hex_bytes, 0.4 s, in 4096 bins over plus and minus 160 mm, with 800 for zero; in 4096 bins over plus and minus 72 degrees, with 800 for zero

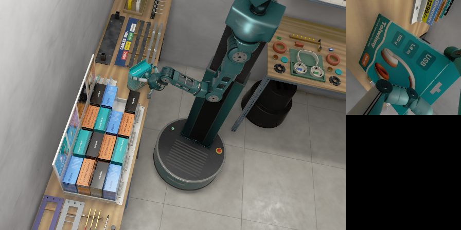R 67 1489 1122, -58 55 59, -39 -83 39, 107, tips 0 28 102, 68 39 152, -69 40 152. Base. Camera 1594, 13 85 51, 99 -15 0

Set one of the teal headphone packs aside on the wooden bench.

80080080080080080045980080080086983A7F379783A7F1800800800
